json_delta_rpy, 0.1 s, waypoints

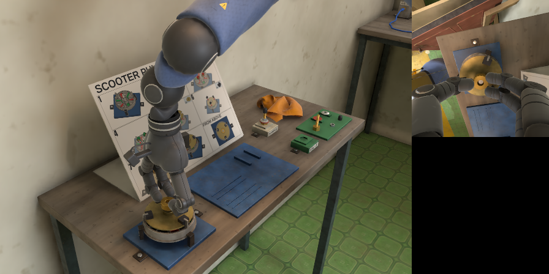R 652 178 91, 1 0 -100, 95 -31 1, 20, tips 0 -23 158, 15 19 160, -15 20 160. Base. Camera 194 655 642, 52 -68 -51, -79 -61 1

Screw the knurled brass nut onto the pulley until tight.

{"arm": {"position": {"x": 0.2, "y": -0.1, "z": -0.4}, "rotation": {"roll": -0.5, "pitch": -0.4, "yaw": -0.1}, "grip": 0.03, "thumb": {"thumb_x": 0.0, "thumb_y": 6.9, "thumb_z": -3.3}, "index": {"index_x": 0.0, "index_y": -6.0, "index_z": -3.0}, "middle": {"middle_x": 0.0, "middle_y": -6.9, "middle_z": -3.1}}, "base": {"forward": -0.1, "left": 0.0, "turn_left": 0.0}}
